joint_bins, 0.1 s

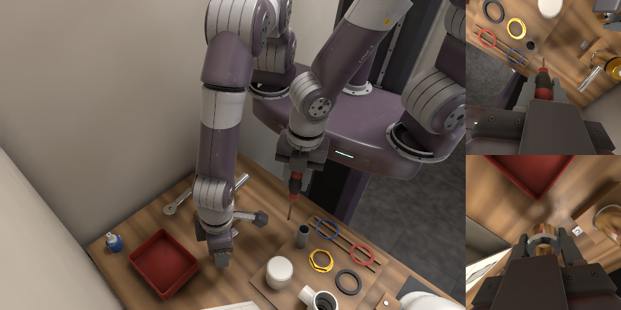R joints -18 37 29 88 -1 25 63, 445 -68 79, 0 -1 -100, -70 -72 0, 53. L joints -41 -3 35 119 -1 29 59, 266 12 206, 1 0 -100, 30 -96 0, 29. Torso joints 751. Base. Camera 681 169 725, -55 -44 -71, -60 80 -3

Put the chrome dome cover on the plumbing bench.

128 139 129 120 128 123 142 118 128 128 128 128 128 128 128 0 128 128 128 128
